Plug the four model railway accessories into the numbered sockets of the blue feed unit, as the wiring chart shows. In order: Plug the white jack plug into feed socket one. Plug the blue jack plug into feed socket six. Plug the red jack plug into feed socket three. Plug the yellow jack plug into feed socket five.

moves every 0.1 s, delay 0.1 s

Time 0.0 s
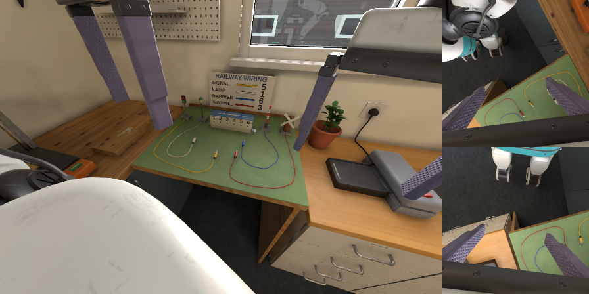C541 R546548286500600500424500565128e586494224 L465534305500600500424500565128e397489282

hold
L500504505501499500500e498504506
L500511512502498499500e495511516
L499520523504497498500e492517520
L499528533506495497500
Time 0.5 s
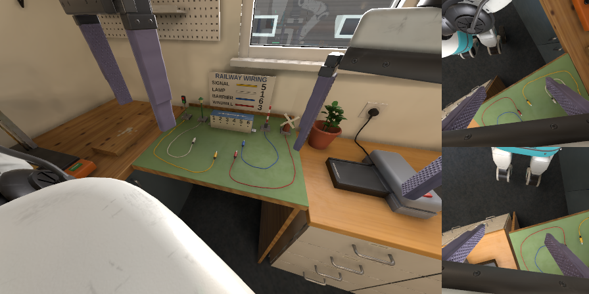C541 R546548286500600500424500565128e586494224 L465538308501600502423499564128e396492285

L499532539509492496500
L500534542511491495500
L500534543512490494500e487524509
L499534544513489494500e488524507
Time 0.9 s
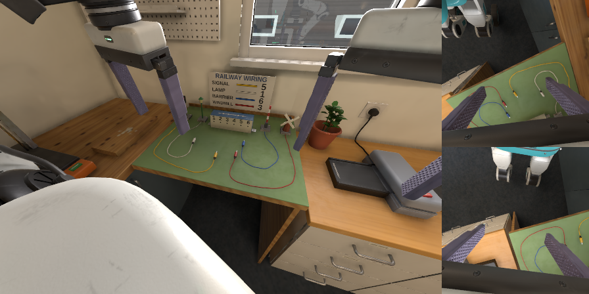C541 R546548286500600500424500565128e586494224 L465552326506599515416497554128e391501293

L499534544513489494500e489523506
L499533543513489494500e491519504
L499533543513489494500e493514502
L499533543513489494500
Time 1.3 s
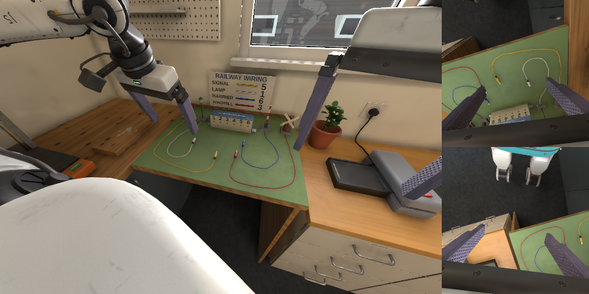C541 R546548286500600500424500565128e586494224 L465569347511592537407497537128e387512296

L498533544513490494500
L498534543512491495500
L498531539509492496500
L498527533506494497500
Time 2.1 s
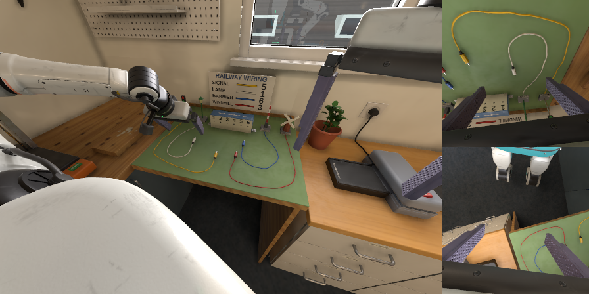C541 R546548286500600500424500565128e586494224 L464589372512582555402500520128e388519304

hold
hold
L500501500500500500462
L501507505
L503516510499499500460
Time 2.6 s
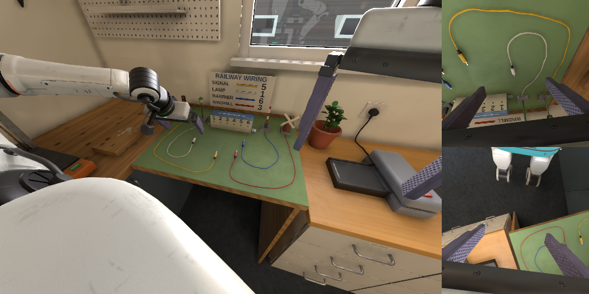C541 R546548286500600500424500565128e586494224 L464590373512582556402500520128e388521306

L506525515496498501460
L506530518494498502460
L505529517495498501460
L504522513498499500463
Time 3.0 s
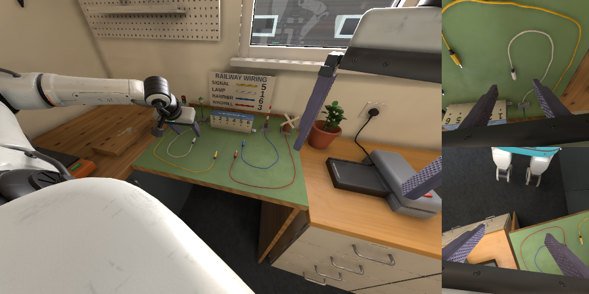C541 R546548286500600500424500565128e586494224 L466599378509585551402500518064e391532313

L503514508
L502507505500500500500
L501503502
hold
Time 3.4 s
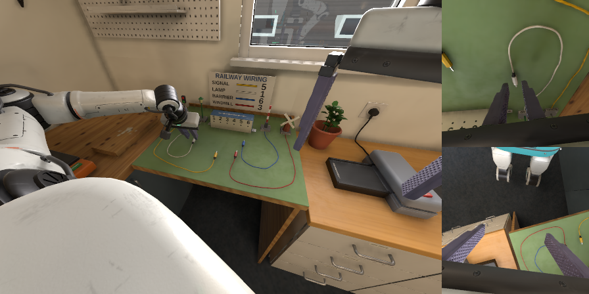C541 R546548286500600500424500565128e586494224 L467606383509587549401500517027e393542317

L500500500
hold
L500501501
L500506503
L501511504500499501500
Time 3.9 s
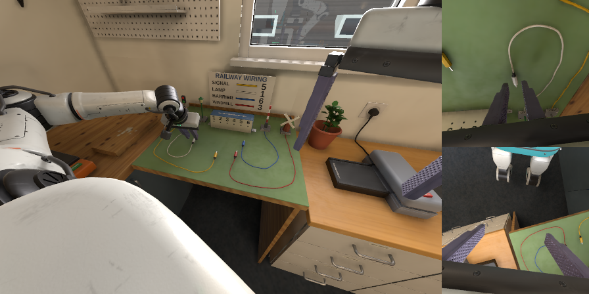C541 R546548286500600500424500565128e586494224 L467607383509586549401500517027e394543317

L501513503
L500511502
L500508500
L500505500
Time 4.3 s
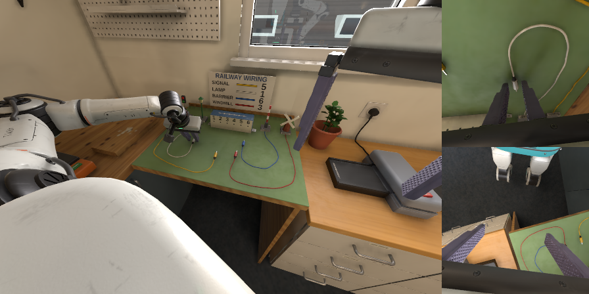C541 R546548286500600500424500565128e586494224 L467612384508587549401499516027e395547318

hold
L500501500
hold
L500500500500500499473
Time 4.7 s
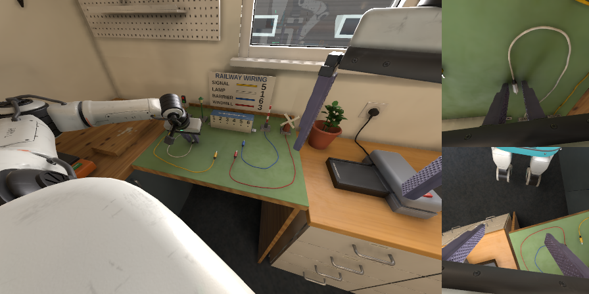C541 R546548286500600500424500565128e586494224 L467613384508587550401499516027e395547318

hold
L500500500500500500500
hold
hold
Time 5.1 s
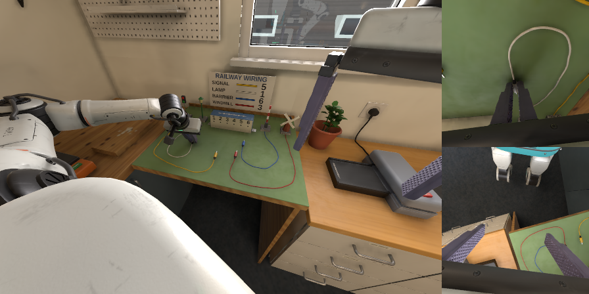C541 R546548286500600500424500565128e586494224 L467613384508586550401500516011e395547318

hold
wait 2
L501491501
L502482502
L506475504500501500500
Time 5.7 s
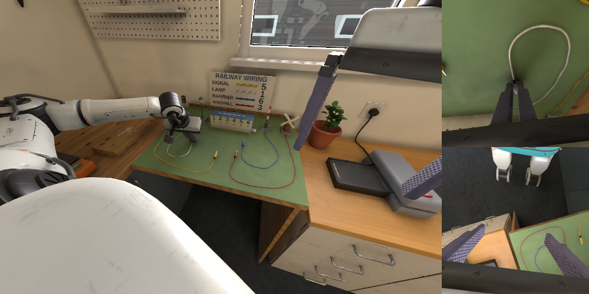C541 R546548286500600500424500565128e586494224 L468609385508586550401500516011e395547318

L511475506500502500500
L518481511500503500500
L524488515500504501500
L530496520500505501500
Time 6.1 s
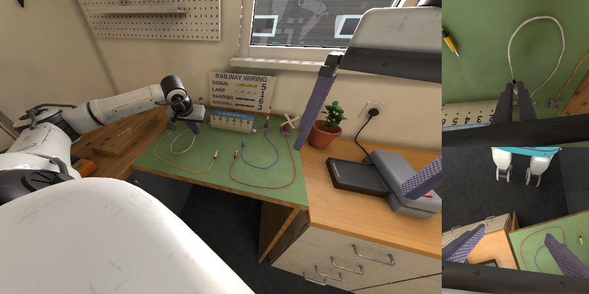C541 R546548286500600500424500565128e586494224 L474601388510587549402501520011e399554321

L532501524501506500500
L526507525501505500500
L516510525
L509509522
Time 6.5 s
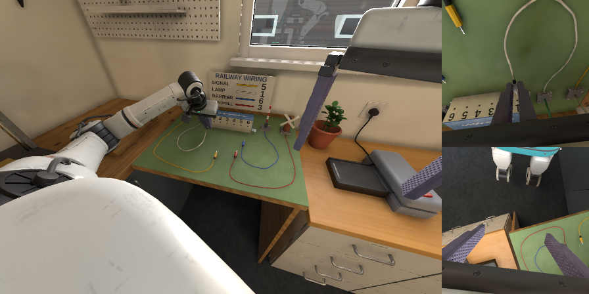C541 R546548286500600500424500565128e586494224 L485602398513587547404500527011e414567328

L505506518
L503503512
L501500507
L500500503
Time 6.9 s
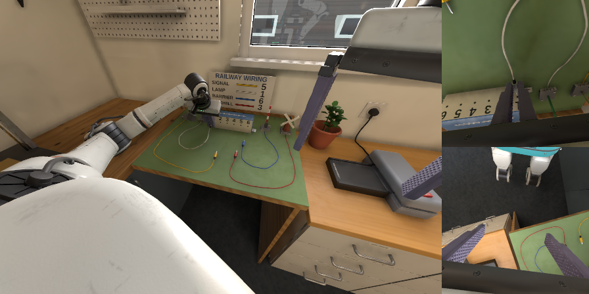C541 R546548286500600500424500565128e586494224 L488605405513587548404500527011e420569330

hold
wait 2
L500500501
L501500503
L502500505
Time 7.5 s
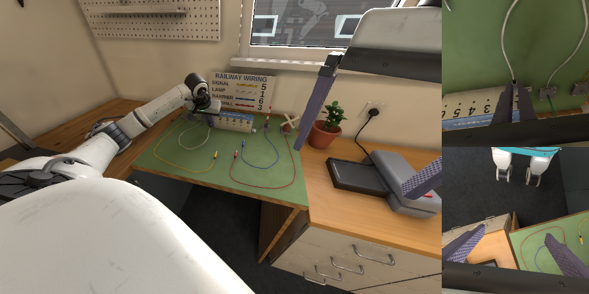C541 R546548286500600500424500565128e586494224 L488605405513587548404500527011e421569331

L502500505
L501500505
L501500505
L501500505
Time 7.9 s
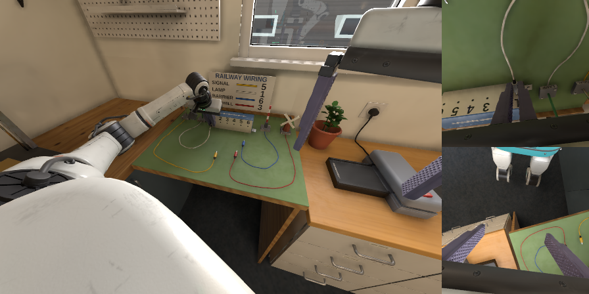C541 R546548286500600500424500565128e586494224 L488605407513587548404500527011e423569331

L502500506501500499500
L502500507
L502500508
L502500508
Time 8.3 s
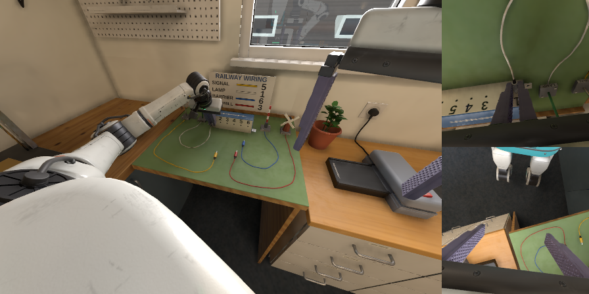C541 R546548286500600500424500565128e586494224 L489605409514587548404500527011e424569332

L502500509
L503500511
L503500511
L501500507
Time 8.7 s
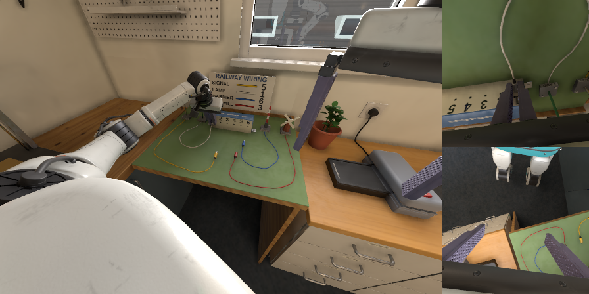C541 R546548286500600500424500565128e586494224 L489605411513587547404500527011e426569333

L501500504
L500500502
L500500500
L499500499
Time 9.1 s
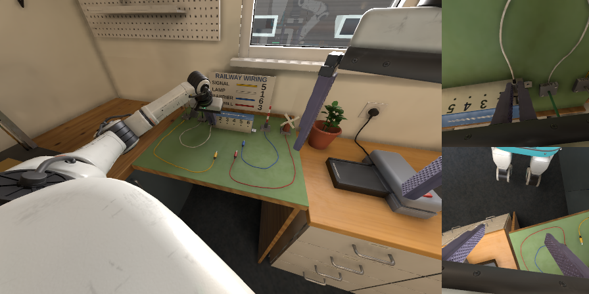C541 R546548286500600500424500565128e586494224 L489605411514587548404500527011e425569332

L499500498500500500500
hold
hold
L500500500500500500500
hold
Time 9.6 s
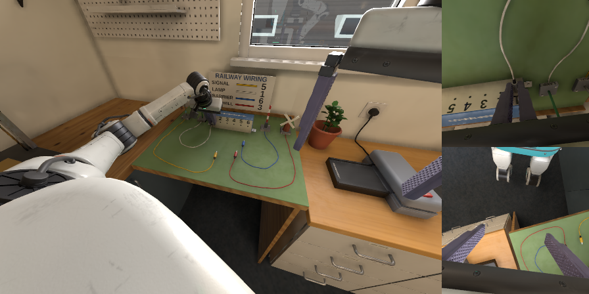C541 R546548286500600500424500565128e586494224 L489605410514586549404500527011e424569332

hold
hold
L499500499500500500516
hold
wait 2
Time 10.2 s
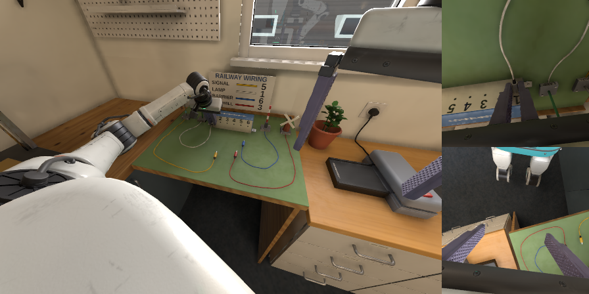C541 R546548286500600500424500565128e586494224 L489605410514586549404500527027e424569332

hold
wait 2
L501490495
L502482489
L509479482
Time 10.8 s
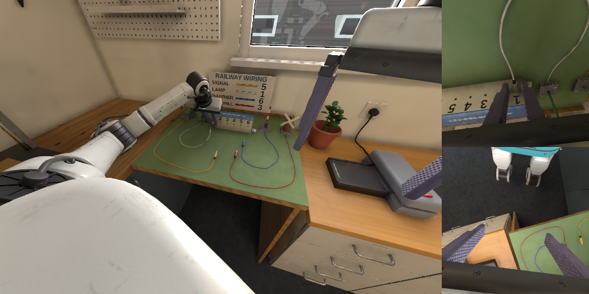C541 R546548286500600500424500565128e586494224 L489603409514586549404500527027e424569332

L517483477
L528492472499500501500
L537500468
L542505467e528513503
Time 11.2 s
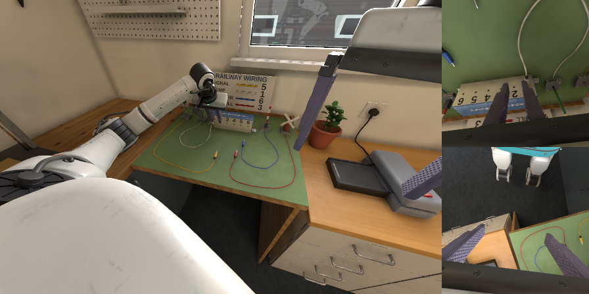C541 R546548286500600500424500565128e586494224 L496596400514586549404500527027e427568333

L543507466
L542508466499501500500e528506503
L539509469e524499504
L530514476e516497503
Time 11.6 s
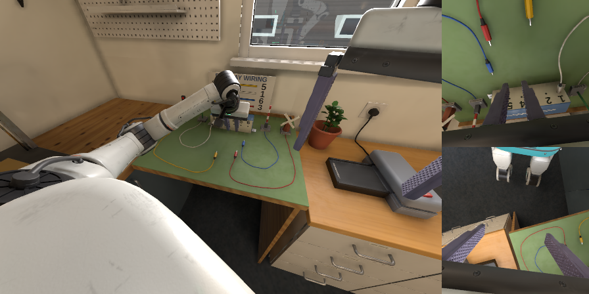C541 R546548286500600500424500565128e586494224 L514599385514587548404500528027e439572335

L520517483e509499501
L511515491
L504511497
hold
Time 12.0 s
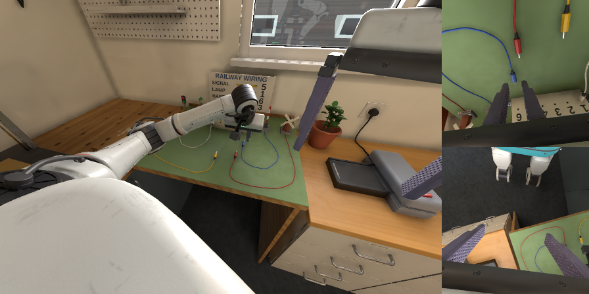C541 R546548286500600500424500565128e586494224 L524606377514587548404500528027e445572335

L500502500
L500500500
hold
L500501500
L500506502500499500500
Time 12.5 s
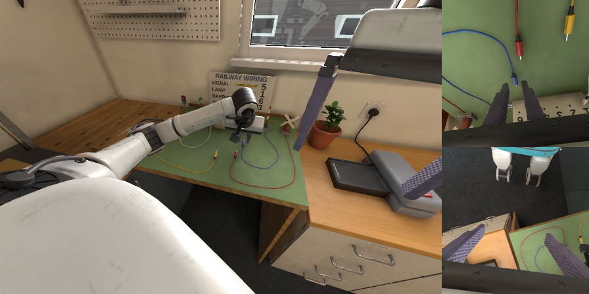C541 R546548286500600500424500565128e586494224 L524607377514587548404500528027e444572335

L501511504500498500500
L501512503
L501511501
L500508500
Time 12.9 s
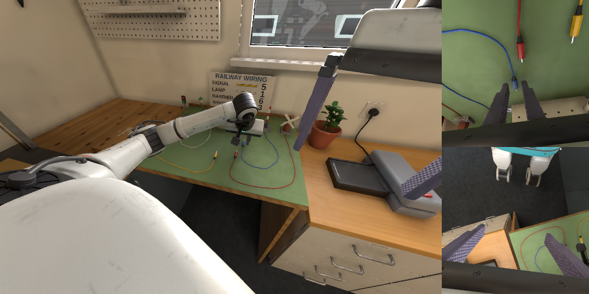C541 R546548286500600500424500565128e586494224 L525611378513587548404500526027e445573334

L500506500
hold
hold
L500500500500499500473
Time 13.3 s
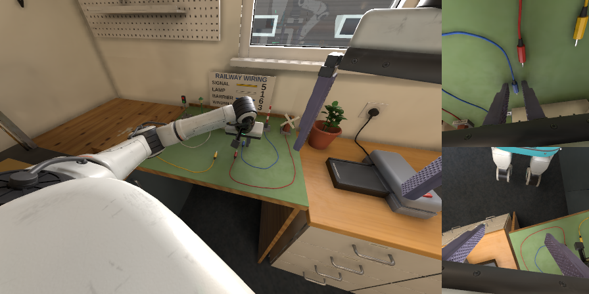C541 R546548286500600500424500565128e586494224 L525613378513587548404500526027e444574334

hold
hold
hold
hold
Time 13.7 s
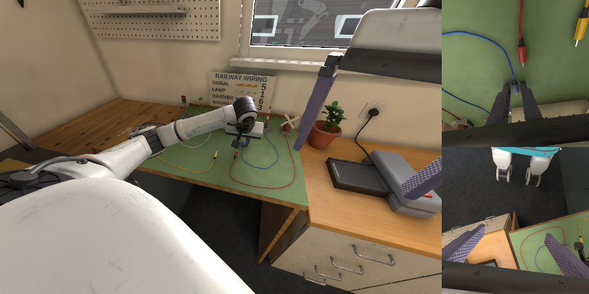C541 R546548286500600500424500565128e586494224 L525613378513587548403500526012e444574334

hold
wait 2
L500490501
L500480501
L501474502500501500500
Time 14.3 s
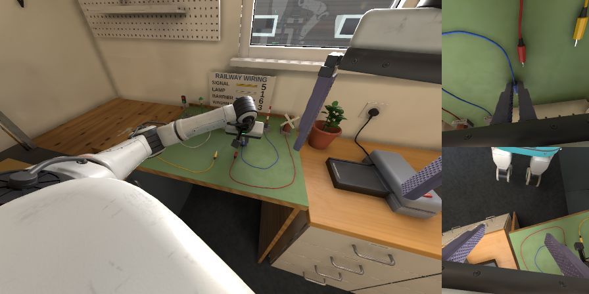C541 R546548286500600500424500565128e586494224 L525612378513587548403500525011e445574334

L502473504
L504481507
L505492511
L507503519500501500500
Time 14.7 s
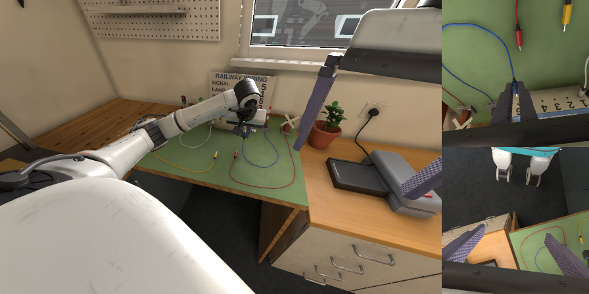C541 R546548286500600500424500565128e586494224 L526601380513587548404500526012e447569336

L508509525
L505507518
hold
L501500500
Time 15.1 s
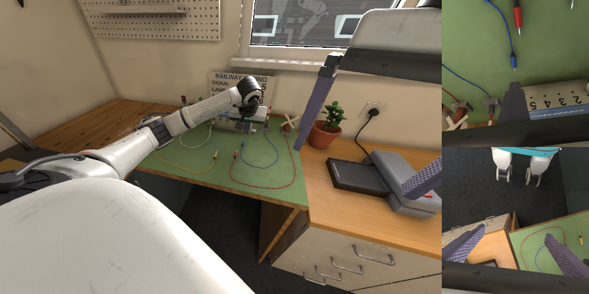C541 R546548286500600500424500565128e586494224 L528604388513587547404500527000e450568336

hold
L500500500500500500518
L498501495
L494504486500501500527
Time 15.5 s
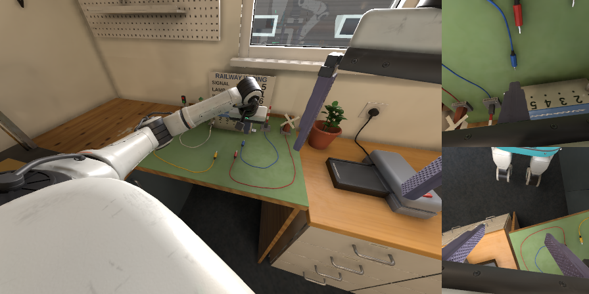C541 R546548286500600500424500565128e586494224 L528604388513587548404500527000e451568337

L492506479500502500500
L491507477500503500500
L492506481
L495504488
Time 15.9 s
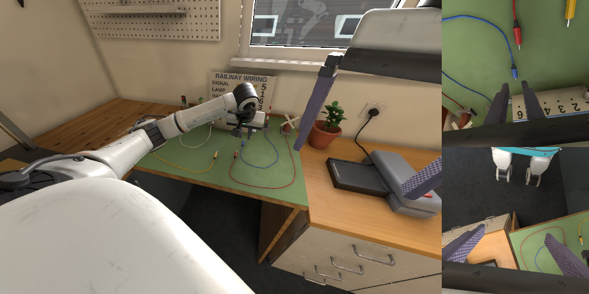C541 R546548286500600500424500565128e586494224 L525606381515587548405500530027e445570336

L498502494500500500500
hold
hold
hold
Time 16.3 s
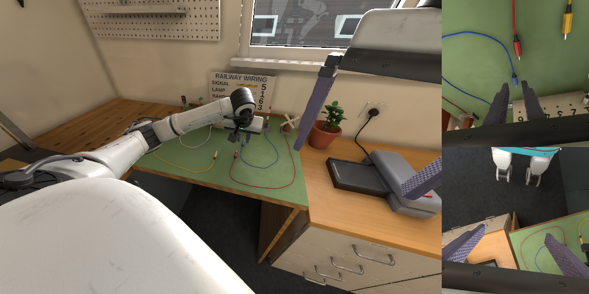C541 R546548286500600500424500565128e586494224 L524607377515587548405500530027e443571335

L501505502
L501511504
L501513504
L501512503
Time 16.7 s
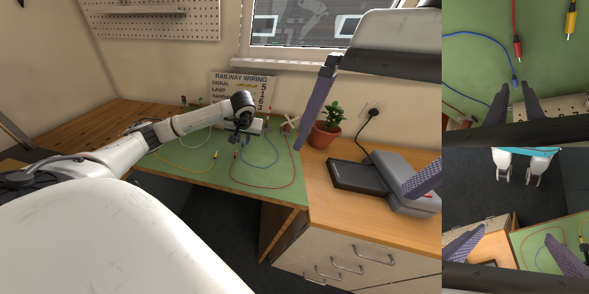C541 R546548286500600500424500565128e586494224 L524610378515587548405500530027e443571335

L500509501
L500505500
L500502500
hold
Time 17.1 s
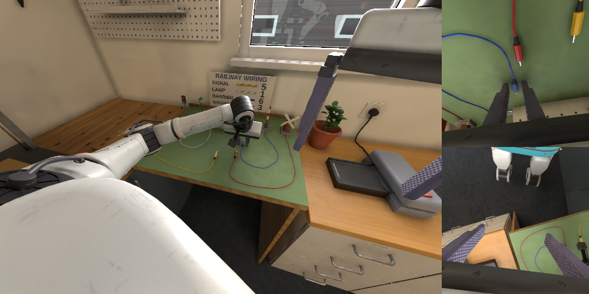C541 R546548286500600500424500565128e586494224 L524613379515587548405500530027e442573335

L500500500500499500473
L500500500
hold
hold
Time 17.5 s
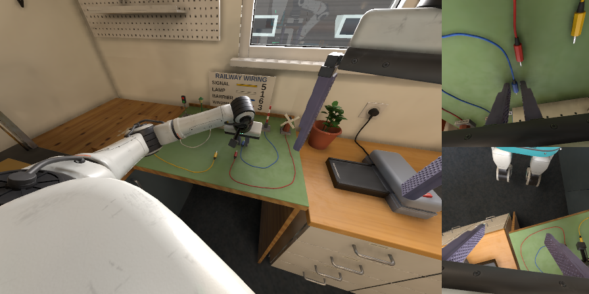C541 R546548286500600500424500565128e586494224 L524613379515587548404500530012e442573335

hold
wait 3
L500491500
L500481500
L501473502
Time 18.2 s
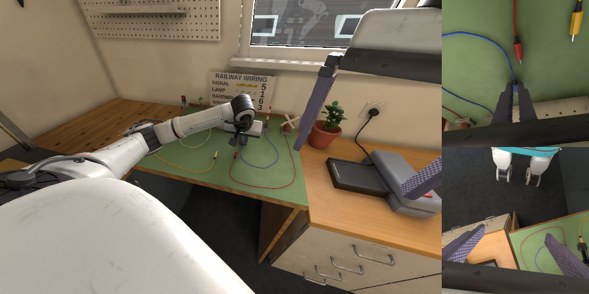C541 R546548286500600500424500565128e586494224 L524611379515587548404500530011e443572335

L502472504500499501500
L505480507e513494503
L507492511500499500500
L508503519
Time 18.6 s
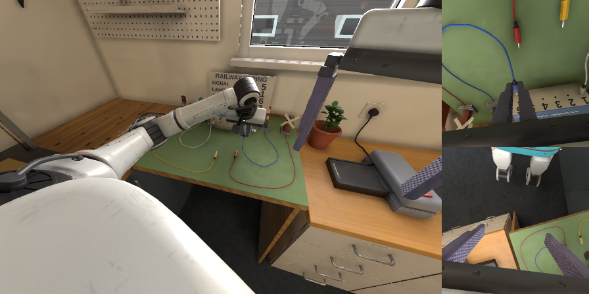C541 R546548286500600500424500565128e586494224 L526601381514587548404500529011e446568337

L508509525501499500500
L507510523
L505507518
L503503512500500499500
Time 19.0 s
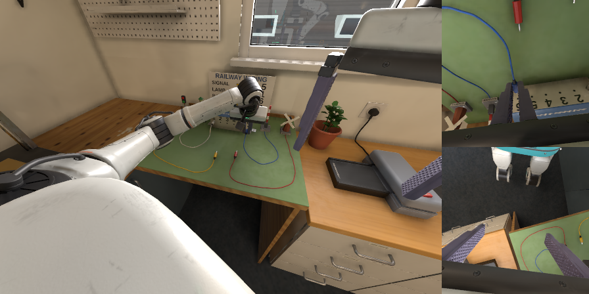C541 R546548286500600500424500565128e586494224 L529604390513587548404499527011e451568337

L502501507
L501500504
hold
hold
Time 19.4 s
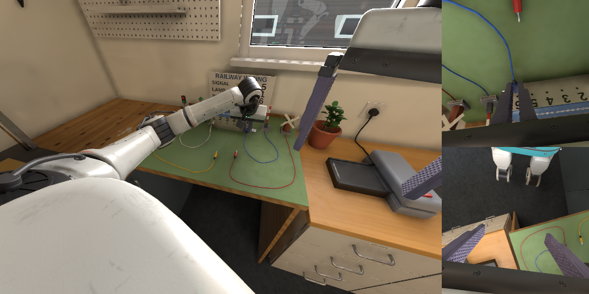C541 R546548286500600500424500565128e586494224 L530605393514587548404500527011e453567337

hold
L500500501
L500500502
L501500504
L501500505
L501500505
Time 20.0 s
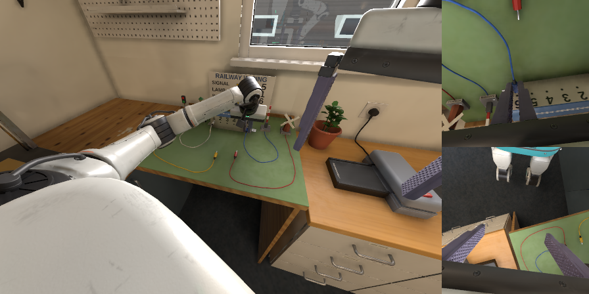C541 R546548286500600500424500565128e586494224 L530605394514587548404500527011e453567337

L502500505
L502500505
L501500506
L502500507
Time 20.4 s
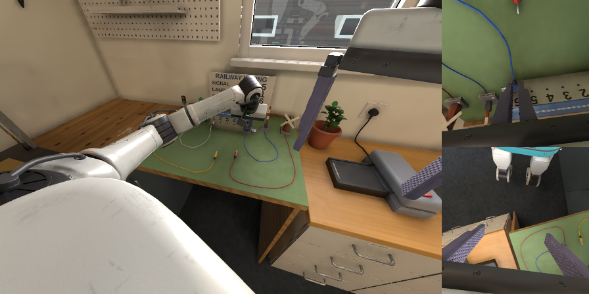C541 R546548286500600500424500565128e586494224 L531605396514587548404500527011e454566337

L502501508
L502501507
L502501509
L502501510
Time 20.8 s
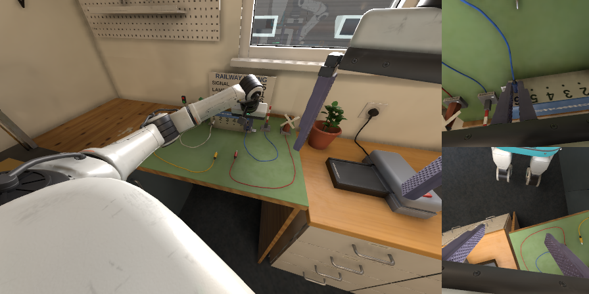C541 R546548286500600500424500565128e586494224 L531605398513587547404500527011e456566338

L503501512
hold
L501500506
L501500503
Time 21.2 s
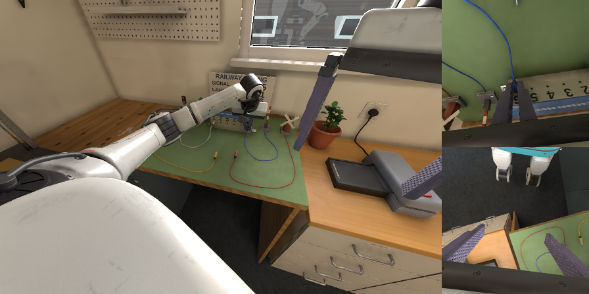C541 R546548286500600500424500565128e586494224 L532605399513588546404500527011e457565338

L500500501
L499500499
hold
hold
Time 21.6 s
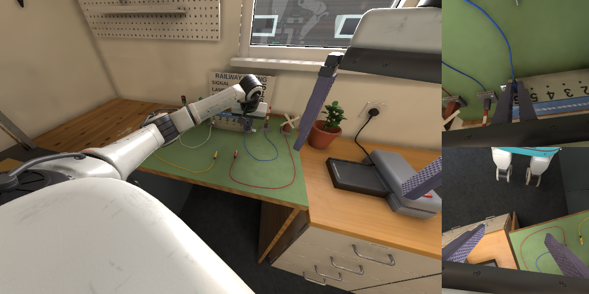C541 R546548286500600500424500565128e586494224 L531605398514587548404500527011e455566337

hold
L500500499500500500516
hold
hold
hold
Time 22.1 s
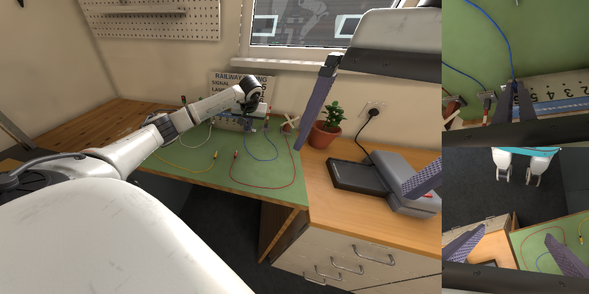C541 R546548286500600500424500565128e586494224 L531605398514587548404500528021e455566337

L499500499
hold
L500500500
hold
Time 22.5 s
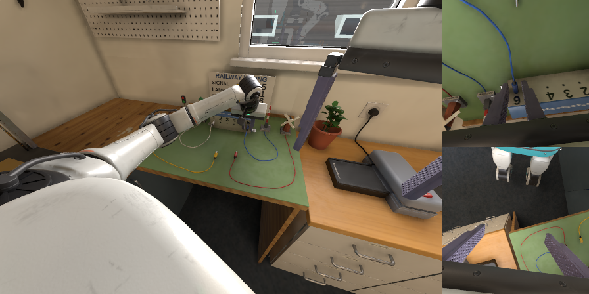C541 R546548286500600500424500565128e586494224 L531605398514587548404500527027e455566337

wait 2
L499492496
L497484490
L493480483e493499501
L490483475
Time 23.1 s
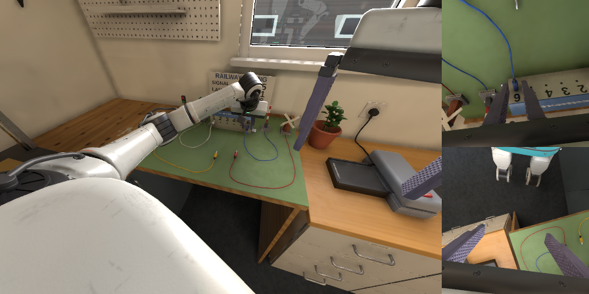C541 R546548286500600500424500565128e586494224 L531601396514587548404500528027e454565337

L486491468
L483498462500499501500
L480504457
L480507455e475500498
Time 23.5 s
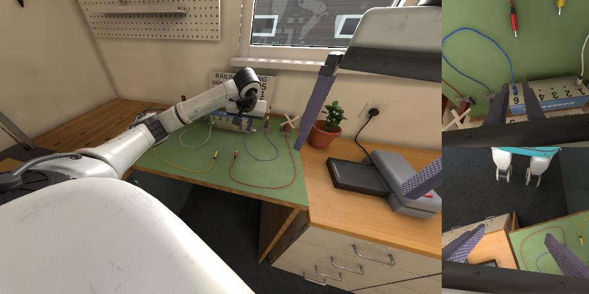C541 R546548286500600500424500565128e586494224 L524597380513586549404500527027e444567337

L480510456499499500500e476499497
L482513460e479498497
L486516470e484497498
L491518480e489499498
